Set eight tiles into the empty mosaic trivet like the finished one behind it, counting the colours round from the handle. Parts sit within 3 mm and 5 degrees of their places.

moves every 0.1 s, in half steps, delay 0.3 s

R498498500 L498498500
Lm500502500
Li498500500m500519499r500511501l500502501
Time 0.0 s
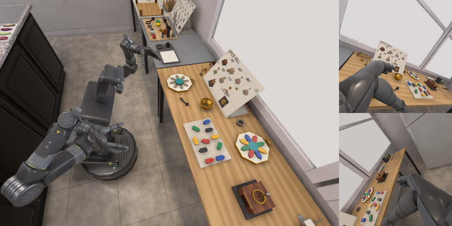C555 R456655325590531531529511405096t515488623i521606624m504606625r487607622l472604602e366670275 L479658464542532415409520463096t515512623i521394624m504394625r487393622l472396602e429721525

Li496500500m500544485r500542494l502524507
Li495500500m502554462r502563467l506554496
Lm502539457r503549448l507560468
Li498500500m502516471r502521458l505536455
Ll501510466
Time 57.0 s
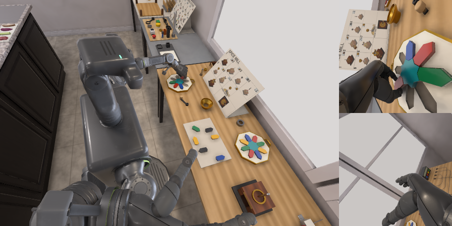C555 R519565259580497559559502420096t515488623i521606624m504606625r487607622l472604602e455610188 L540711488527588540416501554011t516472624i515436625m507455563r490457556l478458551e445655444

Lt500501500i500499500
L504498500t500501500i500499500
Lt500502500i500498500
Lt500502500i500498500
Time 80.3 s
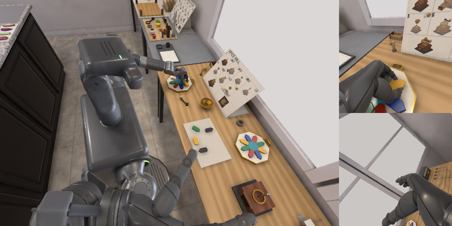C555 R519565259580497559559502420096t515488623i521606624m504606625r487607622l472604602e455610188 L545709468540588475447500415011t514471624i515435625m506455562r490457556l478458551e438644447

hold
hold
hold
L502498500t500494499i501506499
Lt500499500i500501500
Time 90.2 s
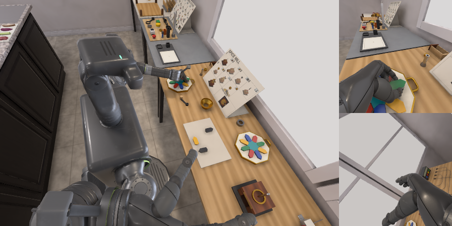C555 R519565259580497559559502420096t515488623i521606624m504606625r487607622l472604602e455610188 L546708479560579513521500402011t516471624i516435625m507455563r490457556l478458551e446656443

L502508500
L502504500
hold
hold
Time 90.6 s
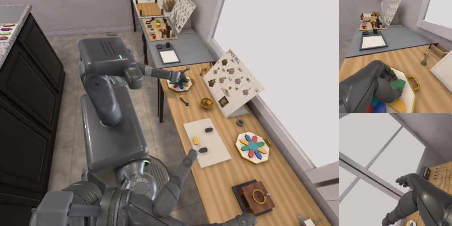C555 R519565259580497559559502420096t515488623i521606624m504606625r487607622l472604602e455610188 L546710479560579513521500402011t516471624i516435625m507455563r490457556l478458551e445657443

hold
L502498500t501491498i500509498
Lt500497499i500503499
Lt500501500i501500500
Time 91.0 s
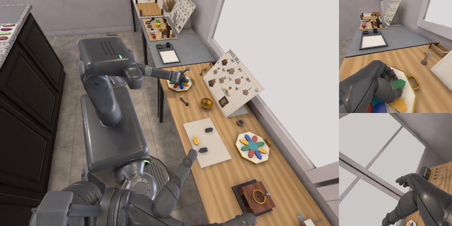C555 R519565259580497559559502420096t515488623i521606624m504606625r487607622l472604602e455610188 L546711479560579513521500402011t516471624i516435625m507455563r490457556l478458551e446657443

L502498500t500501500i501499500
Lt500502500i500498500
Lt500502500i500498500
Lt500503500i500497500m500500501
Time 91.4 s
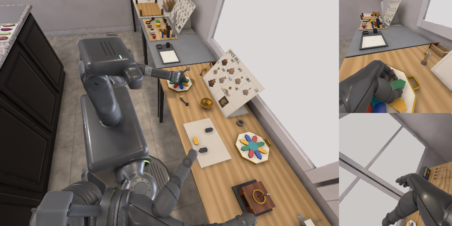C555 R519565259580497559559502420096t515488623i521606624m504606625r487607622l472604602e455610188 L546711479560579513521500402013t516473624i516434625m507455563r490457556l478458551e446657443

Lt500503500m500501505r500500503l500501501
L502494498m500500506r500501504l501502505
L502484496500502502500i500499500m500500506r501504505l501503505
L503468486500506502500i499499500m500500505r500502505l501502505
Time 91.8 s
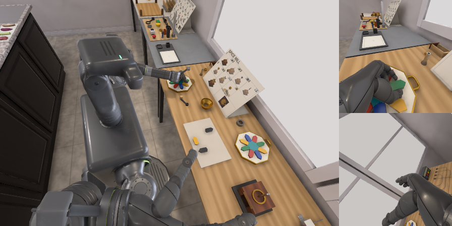C555 R519565259580497559559502420096t515488623i521606624m504606625r487607622l472604602e455610188 L546711479560579513521500402017t515475624i516431625m507455564r490457556l478458551e446657443

L504454466500512502500m500501505r500500504l500500503
L504448440500520502500r500499503l500499503e479468513
L504450416500528504500r500500502l500500502
L507458399500536504500
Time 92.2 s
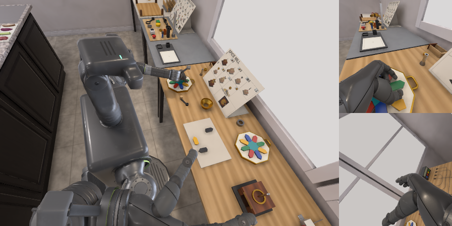C555 R519565259580497559559502420096t515488623i521606624m504606625r487607622l472604602e455610188 L546707477560579511518500402019t515477624i515429625m507456572r490460563l479461557e445656443

L509466389498538504500r500501501
L509474389498538504500l501500501
L507482389500538506500r500500501
L507486387500540506500
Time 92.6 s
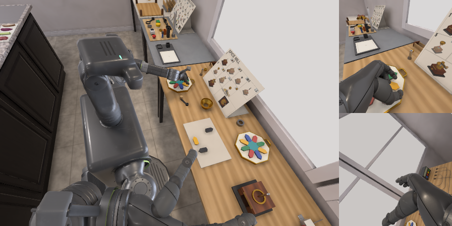C555 R518565259580497559559502420096t515488623i521606624m504606625r487607622l472604602e455610188 L547696456559581497495501400019t515477624i515429625m507457574r490460565l478461559e440650446

L508490385500540504500e508500499
L508492385500540504500e514502499
L509494387500540504500e520506497
L508496385500540504500e526514494
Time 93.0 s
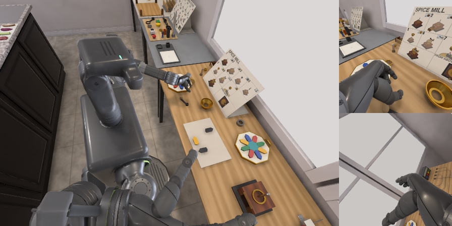C555 R519565259580497559559502420096t515488623i521606624m504606625r487607622l472604602e455610188 L547693433554583483469500405019t515477624i515429625m507457574r490460566l479461560e440650446

L508500385502540504500e532518492
L508502385502540504500
L510502385502540504500
L508506385502538504500
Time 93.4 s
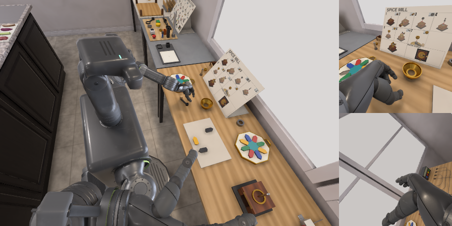C555 R519565259580497559559502420096t515488623i521606624m504606625r487607622l472604602e455610188 L548693413546584471447500415019t515477624i515429625m507457574r490460566l479461560e444651445

L509508387502538504500
L509512387502538504500e557526478
L510514385502540502500e562524474
L509518387504538502500e562526468
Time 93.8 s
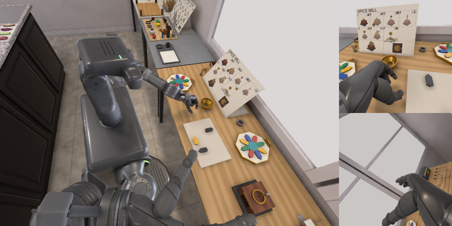C555 R519565259580497559559502420096t515488623i521606624m504606625r487607622l472604602e455610188 L549694389535586462426500432019t515477624i515429625m507457574r490460566l479461560e452657442

L509522387504538502500e562528462
L507528397502534502500
L506534413502530502500
L506534437502522502500
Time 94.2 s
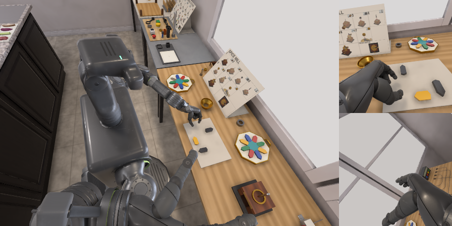C555 R519565259580497559559502420096t515488623i521606624m504606625r487607622l472604602e455610188 L550697366523587457411500454019t515477624i515429625m507457574r490460566l479461560e464663437

L504530464502514500500
L501522488
hold
hold
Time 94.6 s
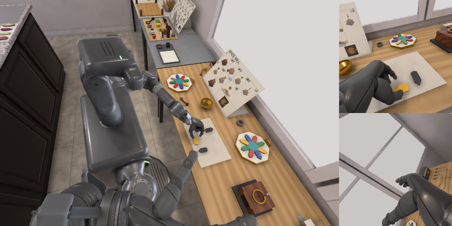C555 R519565258580497559559502420096t515488623i521606624m504606625r487607622l472604602e455610188 L551704349513589455404500472019t515477624i515429625m507457574r490460566l479461560e475669428

L502500502
hold
L502502502
L502508504
L502518504498498500500
L502528504
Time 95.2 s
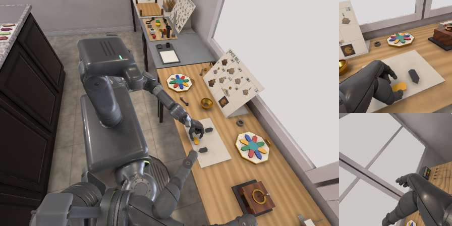C555 R519565258580497559559502420096t515488623i521606624m504606625r487607622l472604602e455610188 L551706348513588455404500473019t515477624i515429625m507457574r490460566l479461560e474670428

L502530504t500498500i500503500
L500524502t499493500i500508500
L502514502t499499500i500502500
Lt500494499i501506499m500500499r500500499l500500499e504496502
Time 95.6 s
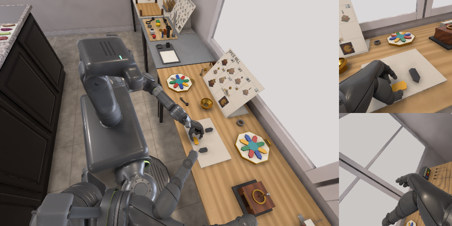C555 R519565258580497559559502420096t515488623i521606624m504606625r487607622l472604602e455610188 L551709349513588455404500472019t515477624i515429625m507457574r490460566l479461560e473671427

Lt501490498i502510497m500500497r500500497l500500497
Lt501487497i501512497
L500500502i501511497m500500497r500500497l501500497
Lt501488497i501511497m500500497r500500497
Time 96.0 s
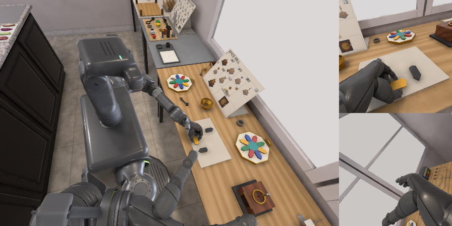C555 R519565258580497559559502420096t515488623i521606624m504606625r487607622l472604602e455610188 L551712349513588455404500472012t515473624i515434625m507457573r490460566l479461559e473672427

Lm500500497r500500497l501499498
Li502512497m500500497r500500497l500500498
L500500504
Lm500500497r500499497l500500498
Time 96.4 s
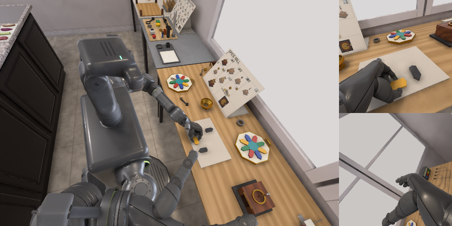C555 R519565258580497559559502420096t515488623i521606624m504606625r487607622l472604602e455610188 L551712349513588455404500472011t515472624i515435625m507456570r490460562l479461556e473672427

hold
Lm500500497l500499498
Lm500499498r499499498
hold
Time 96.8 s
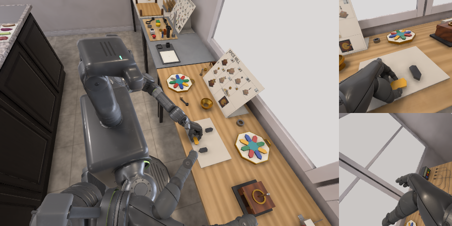C555 R519565258580497559559502420096t515488623i521606624m504606625r487607622l472604602e455610188 L551712349513588455404500472011t515472624i515435625m507456566r490460559l479460554e472671427

L500494502
L500484504m500499499r500498499l500499499
L497466514500498500500
L494450532500496500500
L488442557500492500500
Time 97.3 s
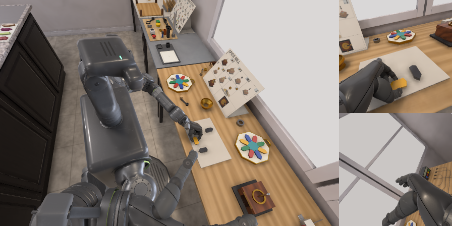C555 R519565258580497559559502420096t515488623i521606624m504606625r487607622l472604602e455610188 L551712349513588455404500472011t515472624i515435625m507455563r490458556l478459552e472671427

L483444583500488502500
L479452600500484502500e439446554
L477462608500484500500e427442553
L475470610500484500500e421442547
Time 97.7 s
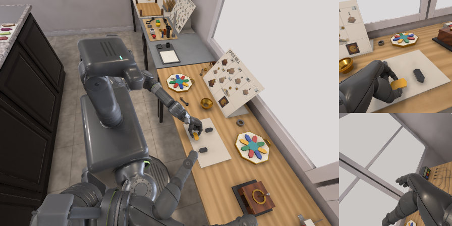C555 R519565258580497559559502420096t515488623i521606624m504606625r487607622l472604602e455610188 L550704355515588455405500470012t515472624i515435625m507455563r490457556l478458551e470667432

L475476612500484500500e416444540
L475482614500482500500e416442534
L475486612500482500500
L475490614500482502500
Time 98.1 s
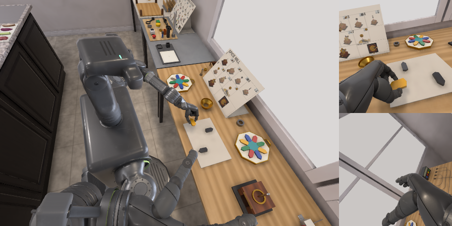C555 R519565259580497559559502420096t515488623i521606624m504606625r487607622l472604602e455610188 L545696375519588457409500459012t515472624i515435625m507455563r490457556l478458551e457656442

L475492614500482500500
L475494614500484500500
L475496614500482500500
L475498614500482500500
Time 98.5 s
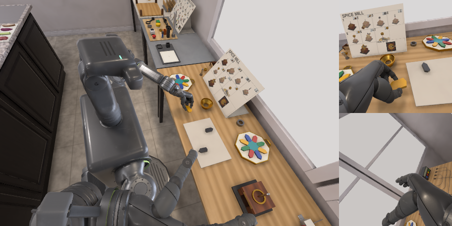C555 R519565259580497559559502420096t515488623i521606624m504606625r487607622l472604602e455610188 L539692401525588460415500447012t515472624i515435625m507455563r490457556l478458551e437642448

L475502612500482500500
L475504614500482500500
L475506614500482502500
L475508614500482502500
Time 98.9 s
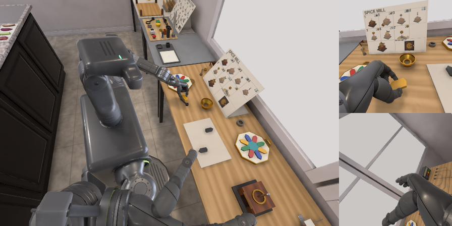C555 R519565259580497559559502420096t515488623i521606624m504606625r487607622l472604602e455610188 L535692420529588463421500438012t515472624i515435625m507455563r490457556l478458551e428635448

L475510612502482500500
L475514610502484500500
L475518612502484500500
L477522610500482500500
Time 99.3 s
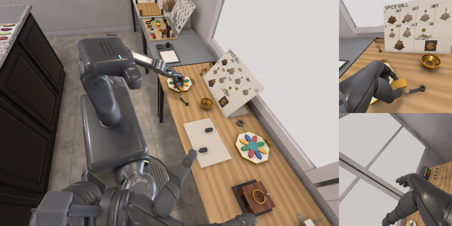C555 R519565259580497559559502420096t515488623i521606624m504606625r487607622l472604602e455610188 L529693443533588466429499429012t515472624i515435625m507455563r490457556l478458551e421629447

L477528608500482500500
L478536598500484502500
L481540581500488502500
L488540557502490500500
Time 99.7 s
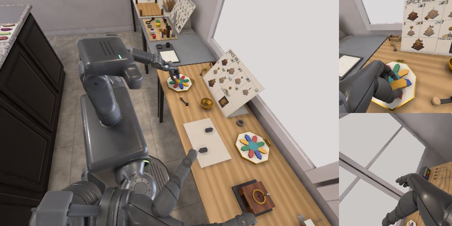C555 R519565259580497559559502420096t515488623i521606624m504606625r487607622l472604602e455610188 L524697468538588471439500421012t515472624i515435625m507455563r490457556l478458551e419629447

L494534534502494500500
L501522512
hold
hold
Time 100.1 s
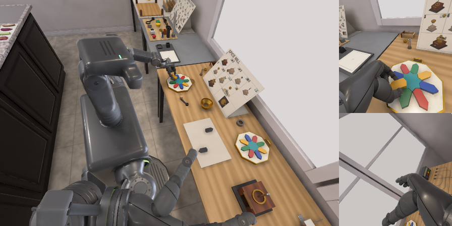C555 R519565259580497559559502420096t515488623i521606624m504606625r487607622l472604602e455610188 L520704483539588474445500416012t515472624i515435625m507455563r490457556l478458551e421631447

hold
hold
hold
L504498498
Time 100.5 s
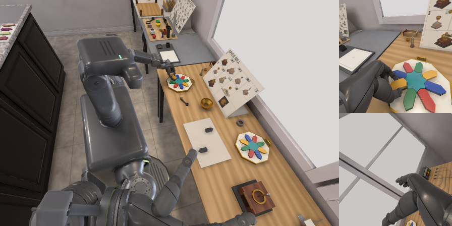C555 R519565259580497559559502420096t515488623i521606624m504606625r487607622l472604602e455610188 L520707484540588475446500416012t515472624i515435625m507455563r490457556l478458551e423633447

hold
hold
L504498498
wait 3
L502498500500498500500
L502500500500496500500
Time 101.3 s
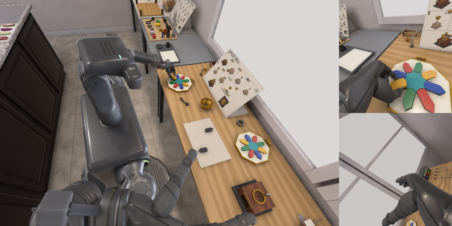C555 R519565259580497559559502420096t515488623i521606624m504606625r487607622l472604602e455610188 L520707484540588475446500416012t515472624i515435625m507455563r490457556l478458551e423633447

L502504500
L502508500
L502512500
L504512498
L504510498
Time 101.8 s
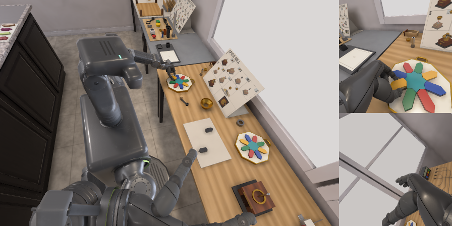C555 R519565259580497559559502420096t515488623i521606624m504606625r487607622l472604602e455610188 L520707484540588475448500415012t515472624i515435625m507455563r490457556l478458551e423633447

L504506498
L502504500
hold
hold
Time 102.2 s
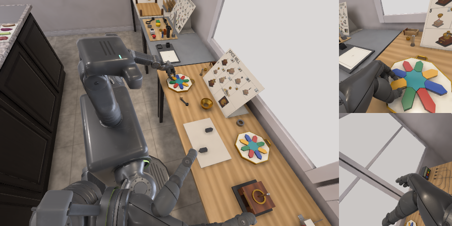C555 R519565259580497559559502420096t515488623i521606624m504606625r487607622l472604602e455610188 L520710484540588475448500415012t515472624i515435625m507455563r490457556l478458551e424635447

hold
Lt501494499i501506499
L502496498t499500500i500501500
Lt500501500i500499500
L502496500t500502500i500499500
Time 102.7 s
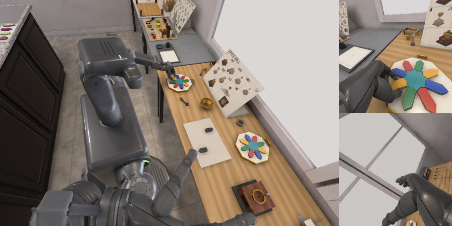C555 R519565259580497559559502420096t515488623i521606624m504606625r487607622l472604602e455610188 L520711484540588475448500415012t515472624i515435625m507455563r490457556l478458551e424635447

Lt500502500i500498500
Lt500502500i500497500
Lt500503500i500496500m500501503r500502502l500501502
Lm500502507r500501504l500501503
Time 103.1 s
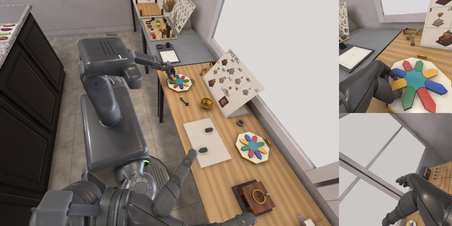C555 R518565259580497559559502420096t515488623i521606624m504606625r487607622l472604602e455610188 L520710484540588475448500415015t515474624i515433626m507455563r490457556l478458551e423635447

Lm500502507r500503504l501503504
L502492498m499501507r500501506l501501505
L502482496m499500505r500501503
L497464490504498500500m500500502r500500502l500500503
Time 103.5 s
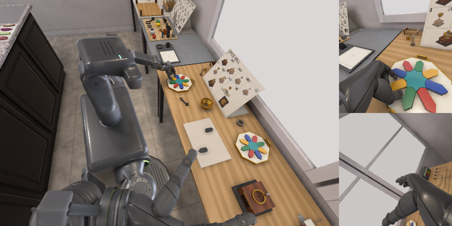C555 R519565259580497559559502420096t515488623i521606624m504606625r487607622l472604602e455610188 L520710484540588475448500415019t514477624i515429626m507456568r490458559l478460553e423635447

L491448483508496499500t501501500i500499500m500499502r500500502
L482438467514494497500t501507500i500494500l500500502
L473434456518490497500t500512500i499489500r500500502
L471436448522490497500t500516500i500485500r500500502
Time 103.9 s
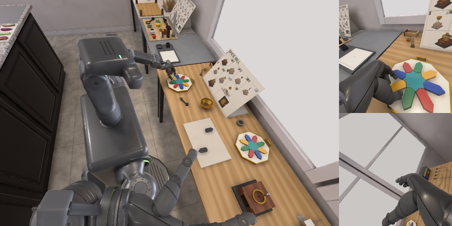C555 R519565259580497559559502420096t515488623i521606624m504606625r487607622l472604602e455610188 L520706483540589477448502414019t515477624i515429626m506457573r490460563l478461558e422633447

L471438450522488495500t500511500
L473444450522490495500e457462481
L473446450522488493500e463468480
L475448454520490493500e463474480
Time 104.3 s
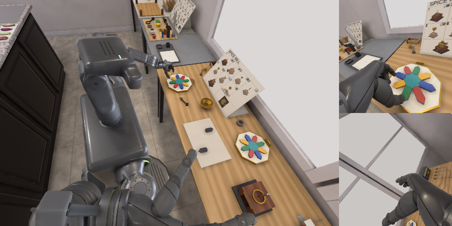C555 R518565259580497559559502420096t515488623i521606624m504606625r487607622l472604602e455610188 L514693475543590492454514412040t515491624i515415626m506456574r490460566l478461559e413622445

L477456459516492495500e473474484
L484462471512494497500
L491472483506496500500
L497484492502498500500
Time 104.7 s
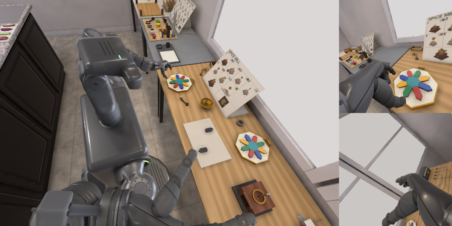C555 R519565259580497559559502420096t515488623i521606624m504606625r487607622l472604602e455610188 L508683466548588508462529412045t515494624i515412626m506456574r490460566l478461560e406615441

L502492498
hold
hold
hold
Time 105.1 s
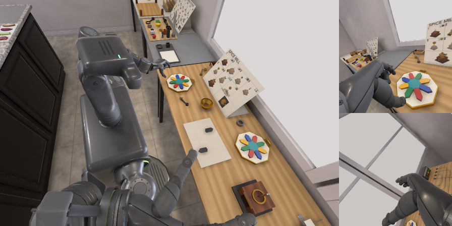C555 R519565259580497559559502420096t515488623i521606624m504606625r487607622l472604602e455610188 L506678463548587513464533413045t515494624i515412626m506456574r490460566l478461560e403612439

hold
hold
hold
hold
